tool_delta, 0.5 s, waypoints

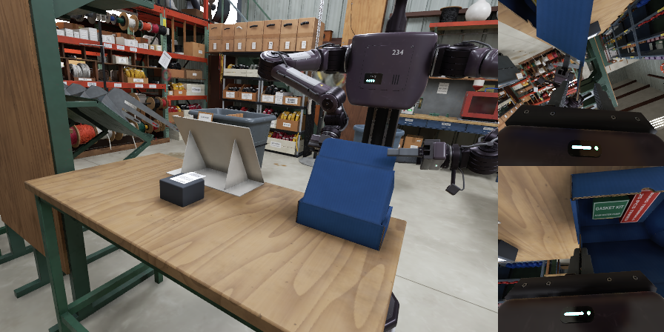R 249 268 887, -35 77 -54, 84 1 -54, 2. L 424 176 764, -87 15 46, -47 -48 -74, 50. Base. Camera 427, 2 29 96, 100 -6 0

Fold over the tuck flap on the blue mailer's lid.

R500500501500500500498 L500500499500500500460 B500500500
